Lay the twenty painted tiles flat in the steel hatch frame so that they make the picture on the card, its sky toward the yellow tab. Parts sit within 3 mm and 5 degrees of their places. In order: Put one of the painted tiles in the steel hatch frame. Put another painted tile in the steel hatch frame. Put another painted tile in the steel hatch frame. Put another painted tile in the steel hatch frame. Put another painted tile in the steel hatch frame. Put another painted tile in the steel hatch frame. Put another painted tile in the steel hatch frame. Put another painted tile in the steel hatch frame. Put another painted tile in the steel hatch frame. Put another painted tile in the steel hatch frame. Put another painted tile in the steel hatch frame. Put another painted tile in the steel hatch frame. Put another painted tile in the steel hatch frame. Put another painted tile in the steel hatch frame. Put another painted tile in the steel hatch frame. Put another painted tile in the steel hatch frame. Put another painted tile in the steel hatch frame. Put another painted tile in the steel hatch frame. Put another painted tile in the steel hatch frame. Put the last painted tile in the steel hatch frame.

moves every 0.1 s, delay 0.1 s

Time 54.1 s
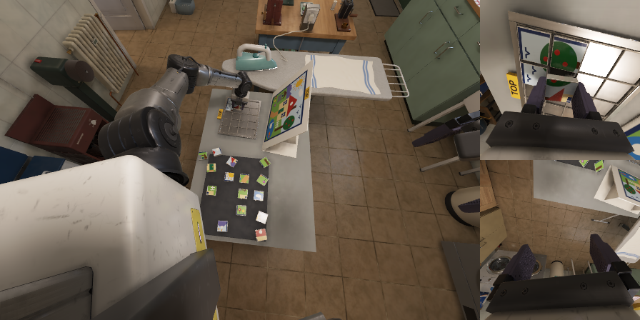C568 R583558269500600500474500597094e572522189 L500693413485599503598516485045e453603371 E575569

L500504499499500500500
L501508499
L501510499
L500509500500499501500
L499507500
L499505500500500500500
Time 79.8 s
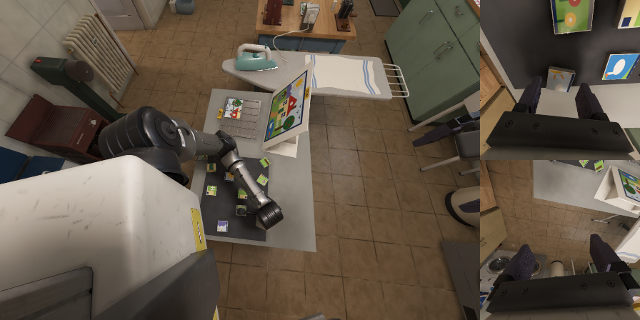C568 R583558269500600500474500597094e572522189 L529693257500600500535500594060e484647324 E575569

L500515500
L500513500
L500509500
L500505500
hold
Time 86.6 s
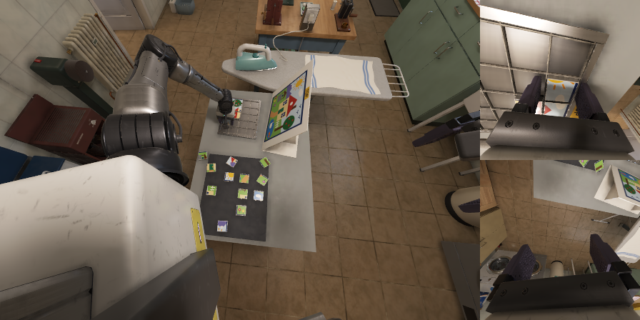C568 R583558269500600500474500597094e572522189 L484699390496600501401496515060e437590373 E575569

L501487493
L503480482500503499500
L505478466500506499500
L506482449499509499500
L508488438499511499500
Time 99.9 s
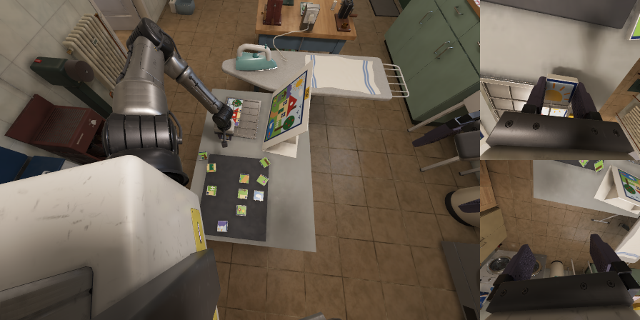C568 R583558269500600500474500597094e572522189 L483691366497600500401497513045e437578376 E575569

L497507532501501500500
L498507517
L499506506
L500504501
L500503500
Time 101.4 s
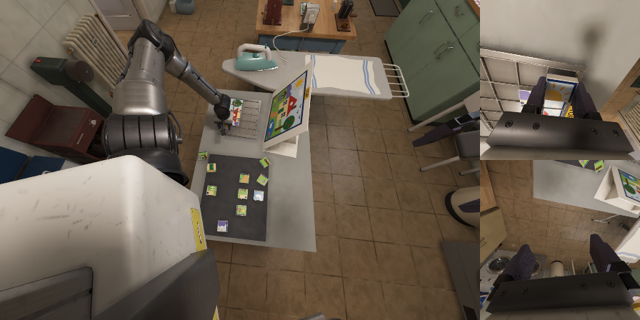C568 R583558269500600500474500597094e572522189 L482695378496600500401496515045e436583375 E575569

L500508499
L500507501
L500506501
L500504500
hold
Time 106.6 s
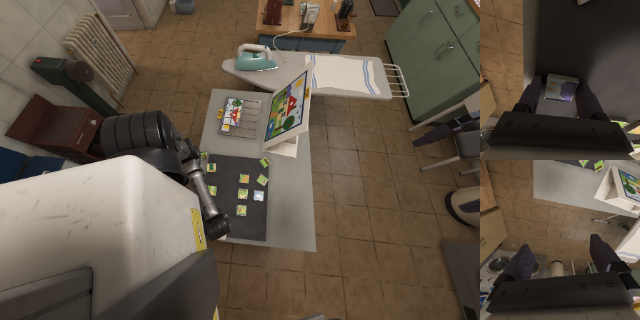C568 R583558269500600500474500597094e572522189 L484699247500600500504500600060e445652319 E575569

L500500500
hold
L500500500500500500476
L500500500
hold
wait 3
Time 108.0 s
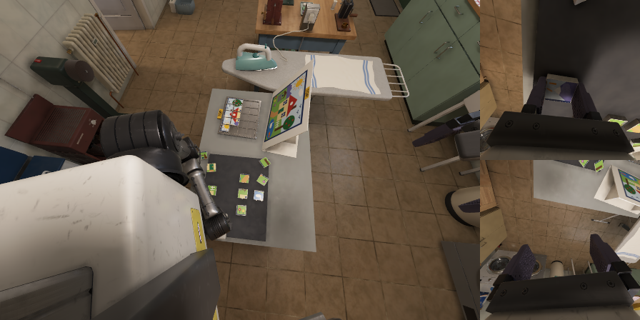C568 R583558269500600500474500597094e572522189 L484697248500600500505500600045e445651320 E575569

L504482542499516500500
L506487556498521500500
L506491563498523501500e510457565
L506495565498524501500e509450563
L506497565498525501500e505446558
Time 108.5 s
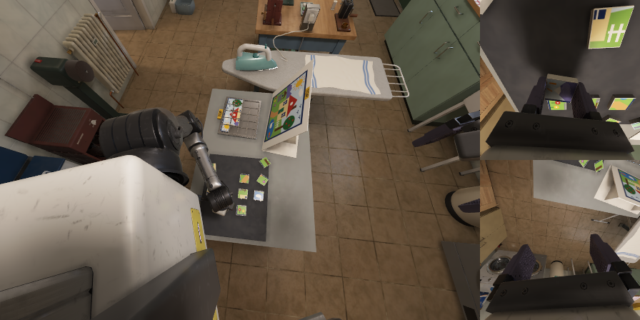C568 R583558269500600500474500597094e572522189 L486690273499600497536503593045e449639343 E575569

L505499565498525501500e501444550
L505499565498524501500e499443542
L506500566499524501500e498444535
L506500566499525501500
L506500565499525502500
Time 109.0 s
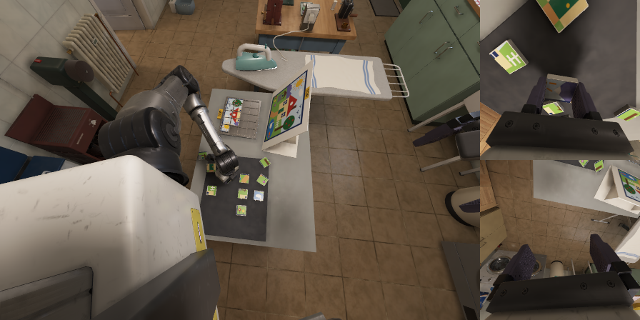C568 R583558269500600500474500597094e572522189 L489689306495600495572507569045e449610367 E575569

L505500566499525502500
L505501566499524502500
L505501566499525502500
L506501565500525502500
L506501566500525502500
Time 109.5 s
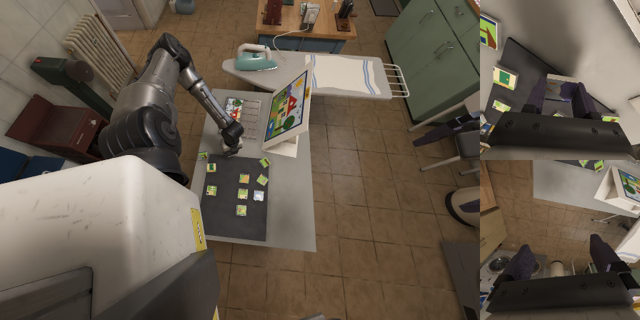C568 R583558269500600500474500597094e572522189 L492689340489599496594511531045e447590375 E575569

L506502566500525502500
L506503565500525502500
L505504555500521502500
L503505542501516502500
L502506525501510501500
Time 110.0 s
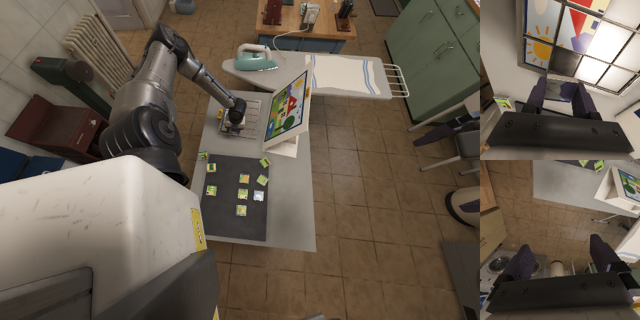C568 R583558269500600500474500597094e572522189 L494691371485599501599515493045e447584377 E575569

L501506512501506500500
L501504504
L500503501
L500502500
L499502500
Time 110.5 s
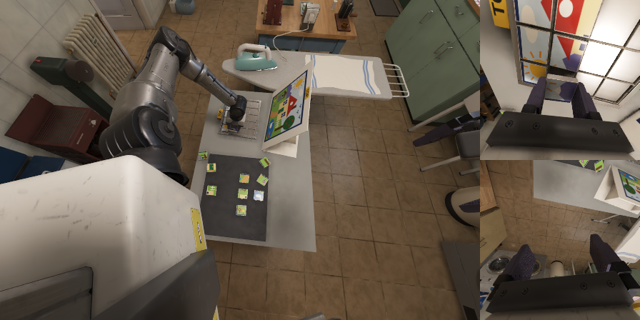C568 R583558269500600500474500597094e572522189 L495693376485599503598515485045e448586376 E575569

hold
L500500500
L500499500499500500500
hold
L500500500
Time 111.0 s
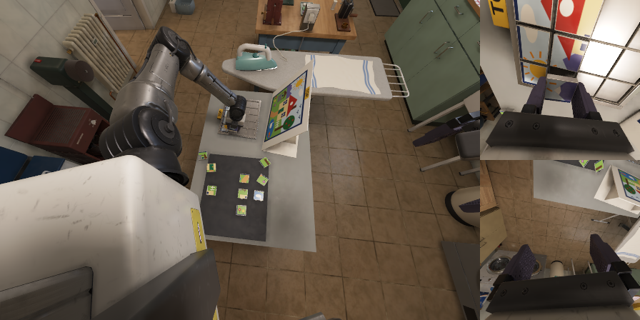C568 R583558269500600500474500597094e572522189 L495693376485599502598515485045e448586376 E575569

hold
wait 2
L501504500
L501508500501500501500
L500509499
L499508500
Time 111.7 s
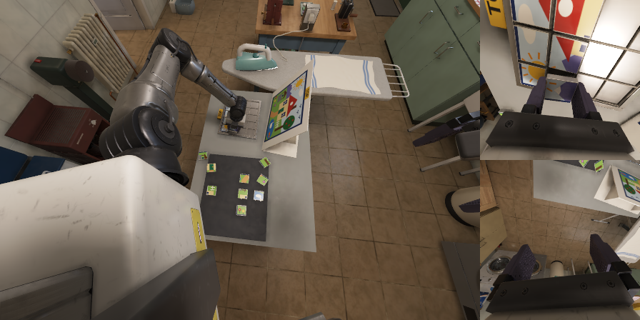C568 R583558269500600500474500597094e572522189 L495695376484599503598516485045e448588376 E575569

L499507501
L499505500
L500504499
L500503500
hold
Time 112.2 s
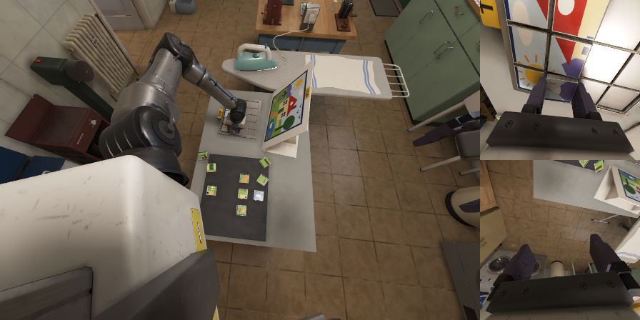C568 R583558269500600500474500597094e572522189 L494698376484599503598516485045e449590376 E575569

hold
L501501500500500500515
hold
hold
hold
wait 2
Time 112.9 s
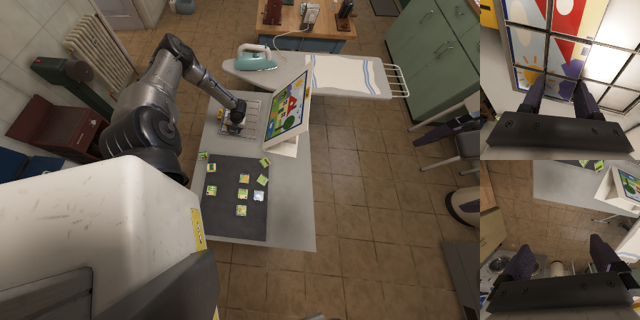C568 R583558269500600500474500597094e572522189 L495699376484599503598516485056e450590375 E575569

L498495498500499500500
L497486493500497499500
L494480482500491499500
L490480467500481498500
L486484451500473498500
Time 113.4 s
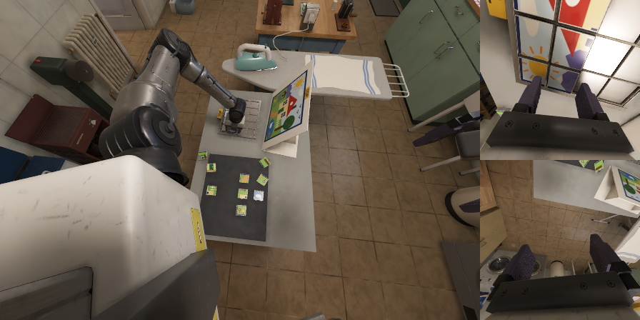C568 R583558269500600500474500597094e572522189 L493693371485599502599515494060e446585376 E575569

L483489440500468497500
L482494435500466497500
L481497433500465497500
L481499434501464497500
L481500434502464497500
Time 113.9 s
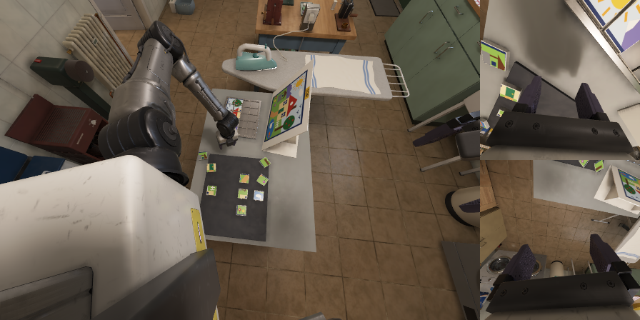C568 R583558269500600500474500597094e572522189 L484688340491600496587509549060e443585376 E575569

L481500434502464498500
L481501434502464498500
L481502435502464498500e498544484
L481502435502464498500
L483503441502467499500
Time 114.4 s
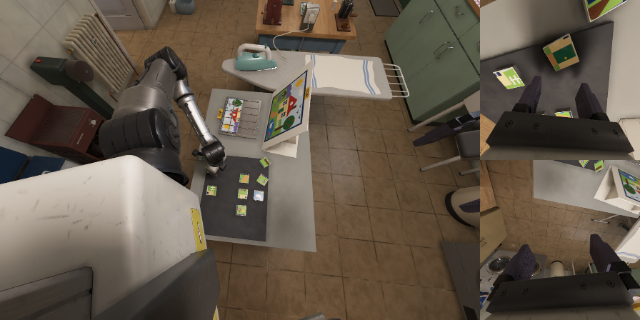C568 R583558269500600500474500597094e572522189 L474689307498600497542503591060e441605369 E575569

L485504451502473500500
L490505467502481500500
L495505482501490500500
L498505493500496500500
L499504498
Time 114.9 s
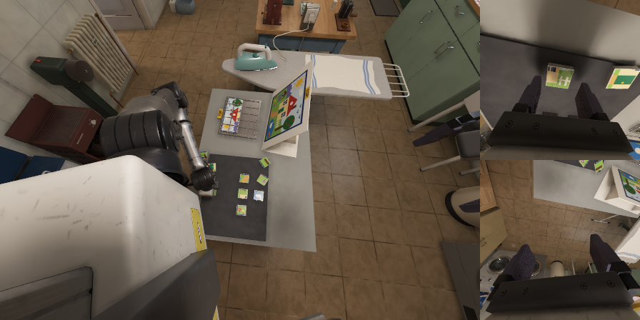C568 R583558269500600500474500597094e572522189 L469691288500600500508500600060e437620359 E575569

L499503500
L500502500
hold
hold
hold
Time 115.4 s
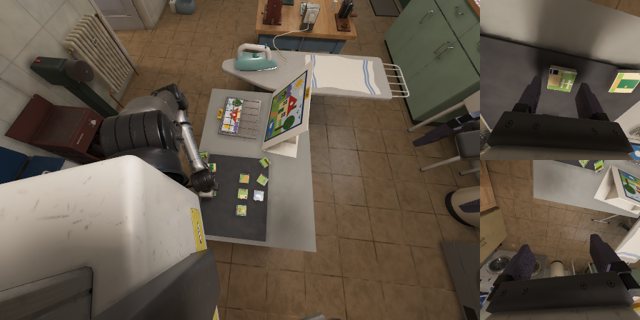C568 R583558269500600500474500597094e572522189 L469692288500600499507501600060e437620358 E575569

hold
L499506501
L499513501501501500500
L499515501
L500513500
L500509500
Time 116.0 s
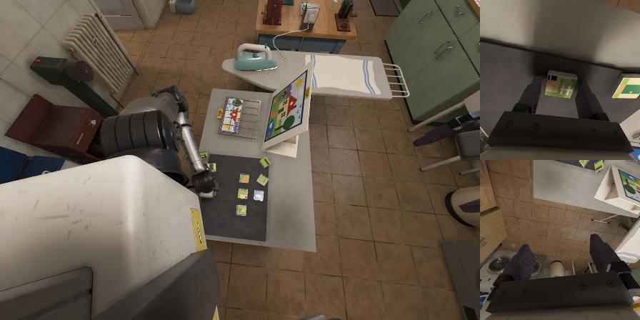C568 R583558269500600500474500597094e572522189 L469697288500600500508500600060e437621357 E575569

L500505500
hold
hold
L500500500
hold
L500500500500500500476
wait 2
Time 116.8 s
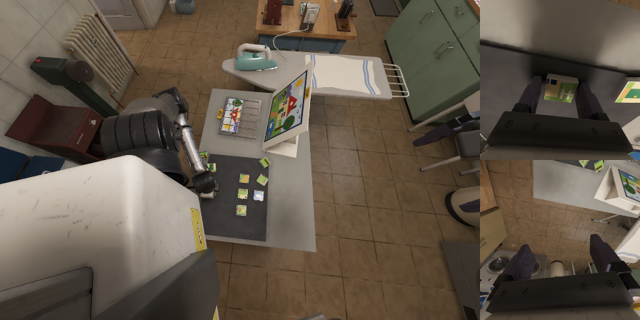C568 R583558269500600500474500597094e572522189 L469699288500600500508500600060e437622357 E575569

hold
hold
hold
hold
hold
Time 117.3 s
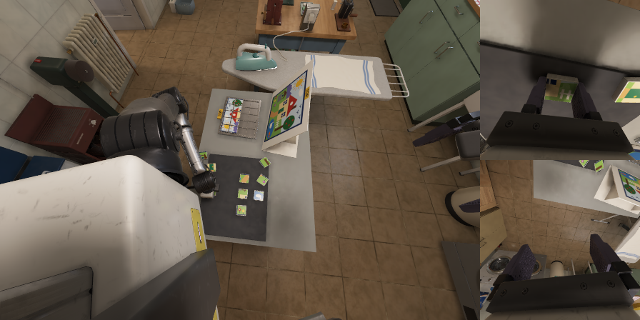C568 R583558269500600500474500597094e572522189 L469699288500600500508500600045e437622357 E575569

L500499501
L502492504
L504484510
L510481525
L514482540500501500500
L519486553
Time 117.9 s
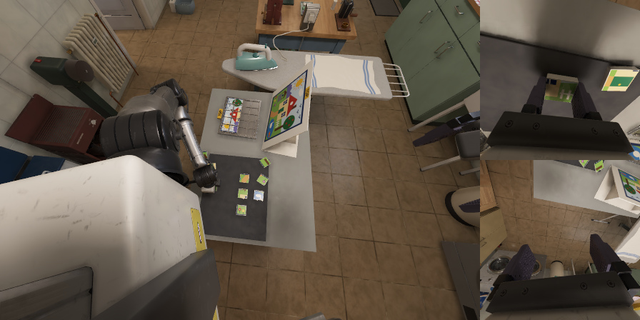C568 R583558269500600500474500597094e572522189 L472692297500600500508500600045e438613364 E575569

L521491560500501500500
L522496563500501500500
L522498563
L523498563500501499500
L523498563
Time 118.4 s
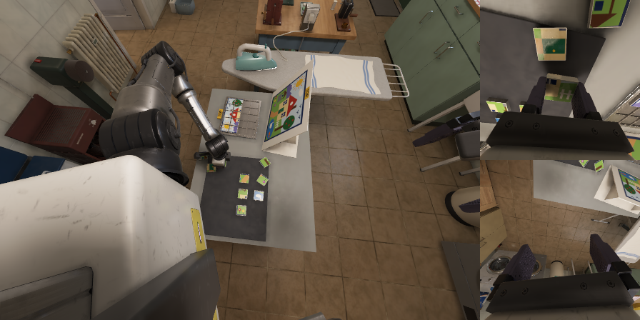C568 R583558269500600500474500597094e572522189 L483689329500600500510500599045e441590374 E575569

L523499564500501500500
L522500563500501500500
L522500563
L522500563501501500500
L523500563501502500500
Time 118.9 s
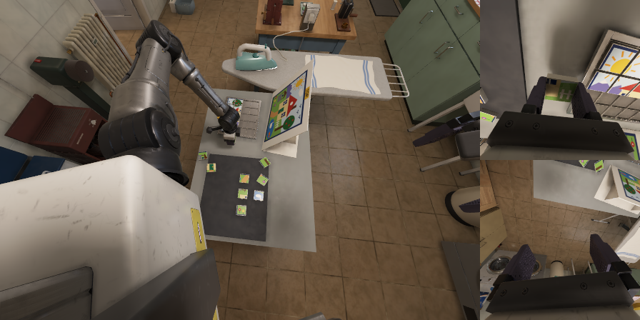C568 R583558269500600500474500597094e572522189 L493689358500600499511501599045e442582376 E575569

L523501563
L522502563
L522502563500501500500
L522502562
L522503561501502500500e525523497
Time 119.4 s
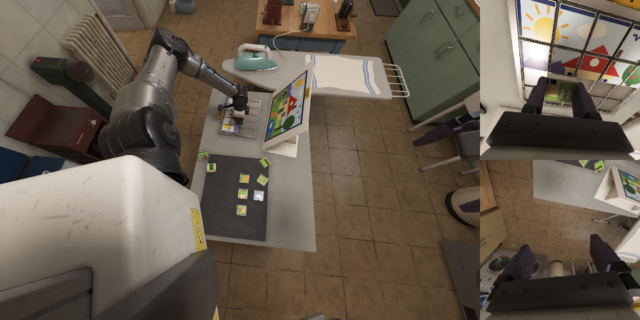C568 R583558269500600500474500597094e572522189 L505690390500600499513501599045e446586376 E575569

L518506551
L515507540
L508509523
L503508510
L500506503
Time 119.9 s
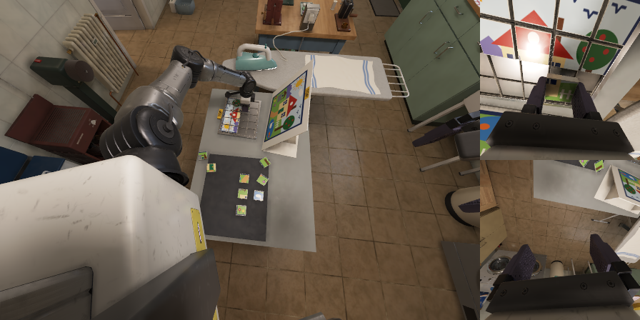C568 R583558269500600500474500597094e572522189 L512693411501600500515500599045e458599373 E575569

L500504501
hold
L500501499
hold
hold
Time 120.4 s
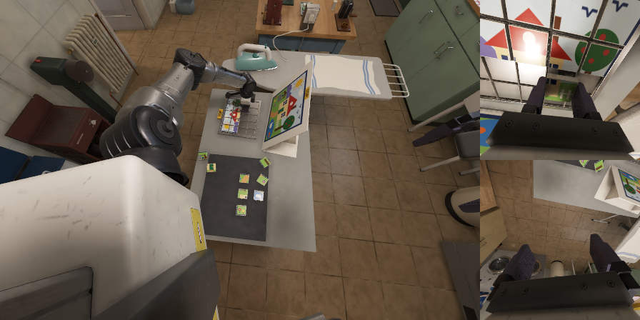C568 R583558269500600500474500597094e572522189 L512694411500600500515500599045e459599373 E575569

hold
L500504500
L500508500499500501500
L500510499
L500509500
L500507500
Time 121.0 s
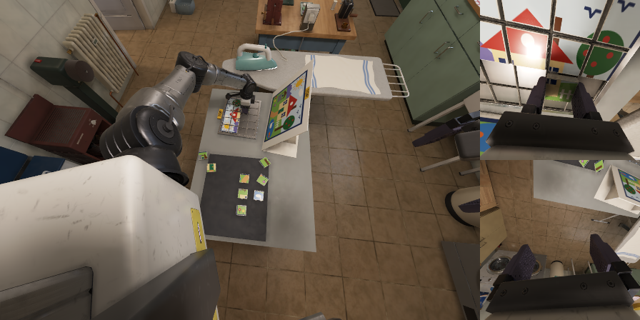C568 R583558269500600500474500597094e572522189 L512697411499600499515501599045e461602372 E575569

L500506500
hold
L500503500
hold
hold
L500502500500500500515
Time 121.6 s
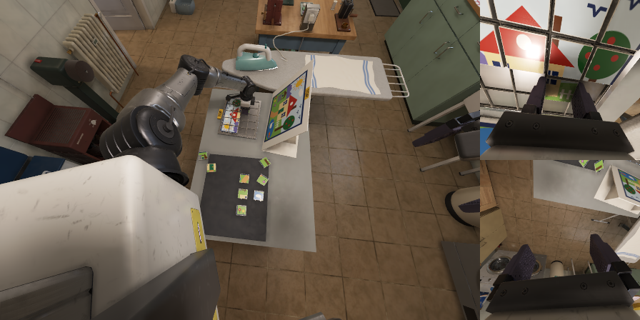C568 R583558269500600500474500597094e572522189 L512699411500600500515500599045e461604371 E575569

hold
hold
hold
hold
hold
L500498500
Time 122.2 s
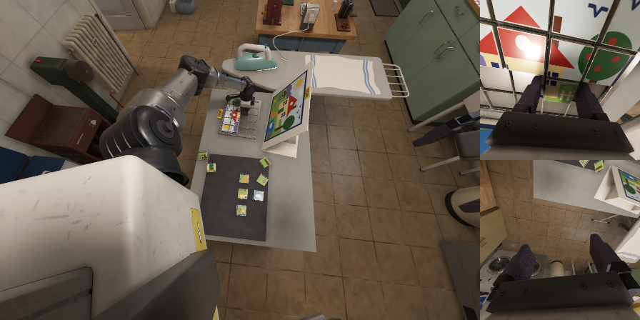C568 R583558269500600500474500597094e572522189 L512700411500600500515500599060e462604371 E575569

L498491497
L495482491
L488477478500499500500
L482478464500497500500
L475484450500496500500
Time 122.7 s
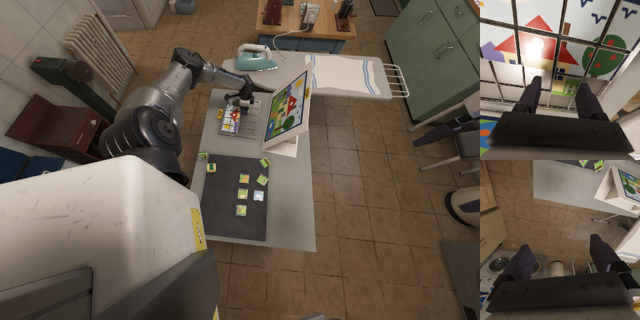C568 R583558269500600500474500597094e572522189 L509693405500600500514500599060e452593375 E575569

L472490442499496500500
L470495438499495500500
L469498438499495500500
L469499437499496500500
L469500438499496500500
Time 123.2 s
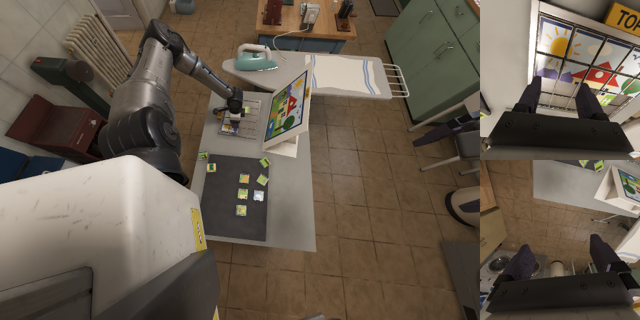C568 R583558269500600500474500597094e572522189 L495689376500600500506500600060e442579377 E575569

L470501438499495500500
L470501438499495501500
L470501438499496500500
L470501438499496500500
L470502439500495500500
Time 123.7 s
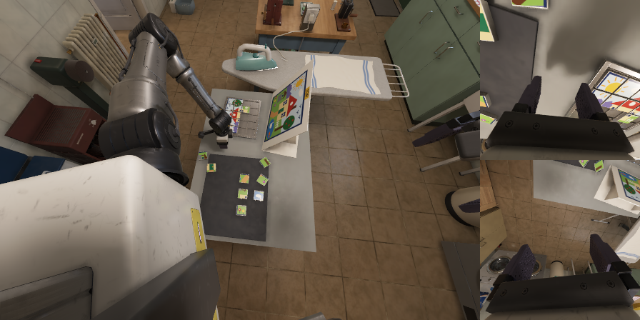C568 R583558269500600500474500597094e572522189 L480689345500600500498500600060e439580376 E575569

L471503441500495500500
L475504449500496500500
L481505461499497500500
L489505477
L494505489500499500500
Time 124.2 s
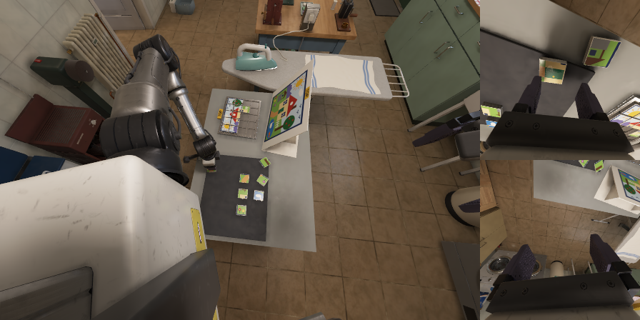C568 R583558269500600500474500597094e572522189 L468690321500600500492500600060e437590373 E575569

L498504496
L499504499
hold
L500501500
hold
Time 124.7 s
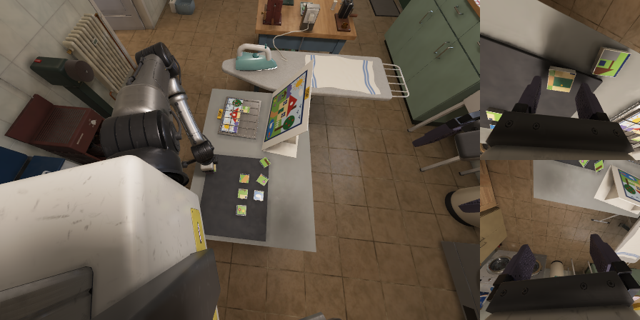C568 R583558269500600500474500597094e572522189 L466692317500600500491500600060e436593372 E575569

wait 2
L500507501
L501513501
L501515500e505511497
L500512500e504508498
L501508501
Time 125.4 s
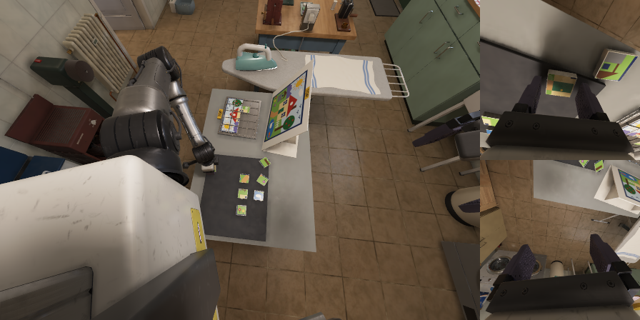C568 R583558269500600500474500597094e572522189 L466697318500600500491500600060e437596371 E575569

L499505500500500501500
hold
hold
hold
L500500500500500500476
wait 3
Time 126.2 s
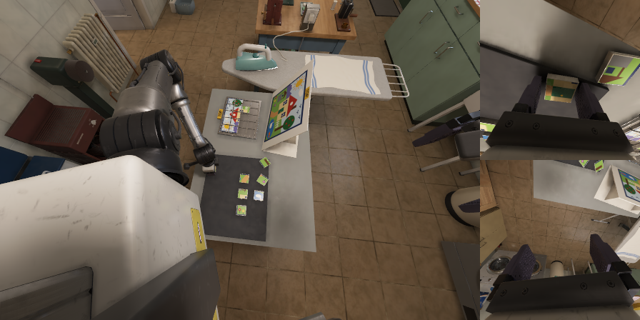C568 R583558269500600500474500597094e572522189 L466699318499600500491500600060e438598371 E575569

hold
hold
hold
hold
L500499501
L502491504500498499500
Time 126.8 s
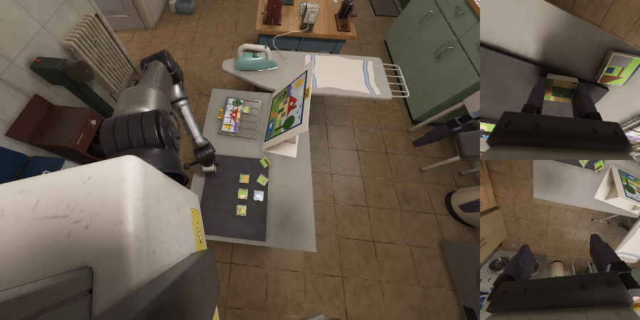C568 R583558269500600500474500597094e572522189 L466699318499600500491500600045e438598371 E575569

L506483511501495499500
L514480525502489500500
L522482539502482501500
L528487551503476501500
L531491558503473501500
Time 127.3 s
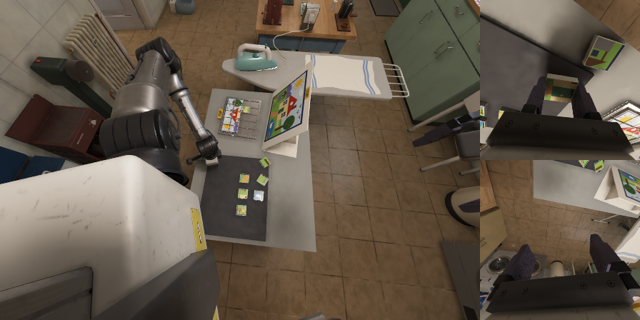C568 R583558269500600500474500597094e572522189 L472692327499600502476498597045e438589374 E575569

L533496560503472501500
L534498561503472502500
L533499561503472502500
L533500561503472502500
L533500560503472502500
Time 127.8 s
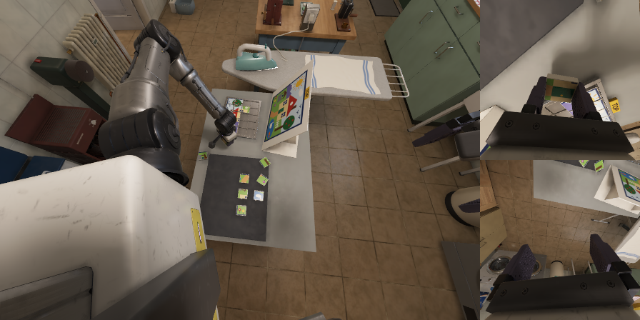C568 R583558269500600500474500597094e572522189 L490689360494600506430492571045e442583376 E575569

L533501559502472503500
L533502560502472503500
L532503558502473503500
L527504549502477503500
L520506537501482502500
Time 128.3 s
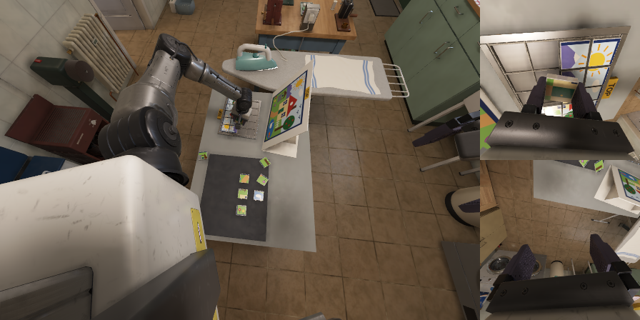C568 R583558269500600500474500597094e572522189 L506690391487599504405486529045e452595374 E575569

L512506523501489501500
L506506511501495501500
L501505504
L499504501
L499502500
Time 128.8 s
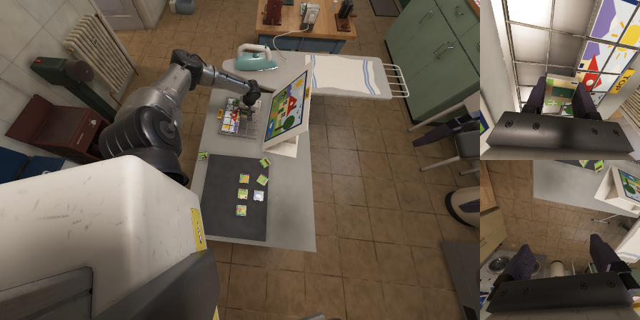C568 R583558269500600500474500597094e572522189 L511693399484599502402484515045e456600373 E575569

L500502500500500500500
hold
hold
hold
L501503499
L501507498499499500500
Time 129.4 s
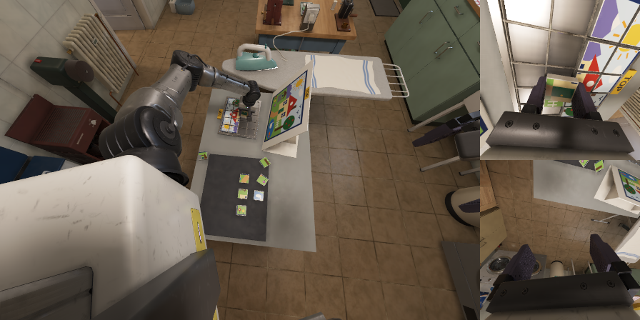C568 R583558269500600500474500597094e572522189 L511694399484599503402484515045e456600373 E575569

L501510499
L500509500500500500500
L499506501
L499505500
L499504500
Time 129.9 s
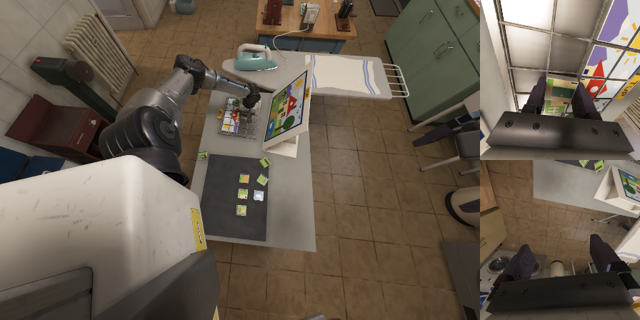C568 R583558269500600500474500597094e572522189 L511698399484599502402484514045e458604371 E575569

hold
L500501500
hold
hold
L500501500500500500515
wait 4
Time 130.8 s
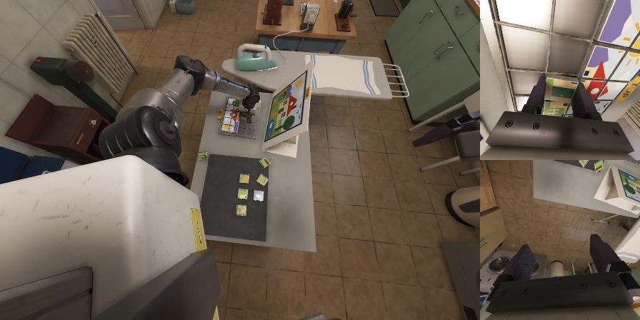C568 R583558269500600500474500597094e572522189 L511698399485599502402485515053e458604371 E575569

hold
hold
hold
L500495497
L500487493
L499481483
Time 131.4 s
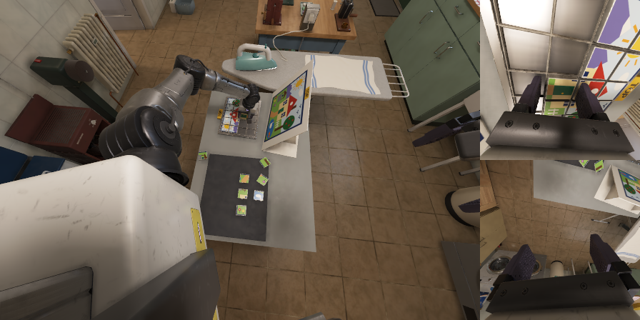C568 R583558269500600500474500597094e572522189 L511697398485599502402484515060e458603371 E575569

L499480468500499499500
L499483452499499498500e486478507
L498488441499499497500
L498493436499499497500
L498497434499499498500
